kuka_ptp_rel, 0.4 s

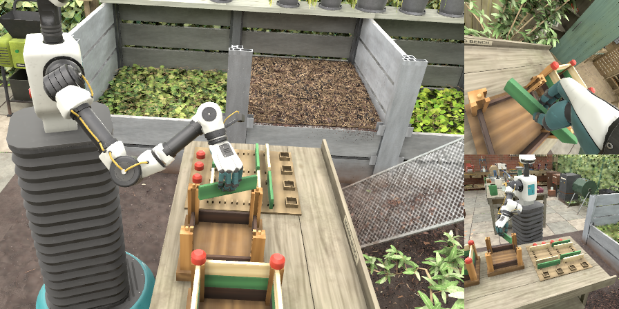R joints 29 38 98 1 -112 60, 452 -526 265, 0 0 -100, 28 -96 0, 7, tips 16 34 125, 21 57 127, 4 55 126, -13 51 122, -27 51 109. Torso joints 457. Base. Camera 73 -1527 1045, 30 79 -53, 95 -32 5

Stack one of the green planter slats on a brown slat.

PTP_REL {A1 0.13, A2 8.01, A3 -9.14, A4 3.87, A5 -0.28, A6 11.48}
GRIP(0.0)
